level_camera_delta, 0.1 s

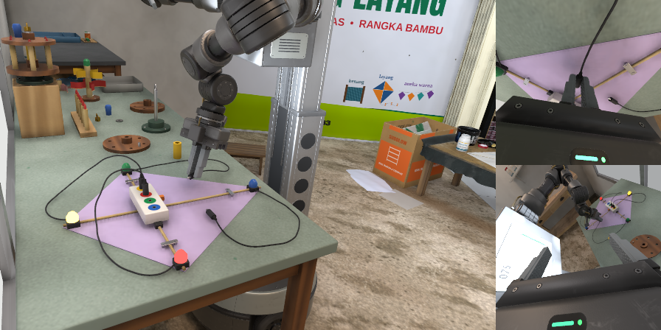R -234 3 1253, 44 41 -80, -87 41 -27, 110. L -99 387 823, -21 95 -23, 84 5 -55, 12. Camera 431, 3 40 92, 100 -8 0

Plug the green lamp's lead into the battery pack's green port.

R501500500500500500500 L498475494514487506488
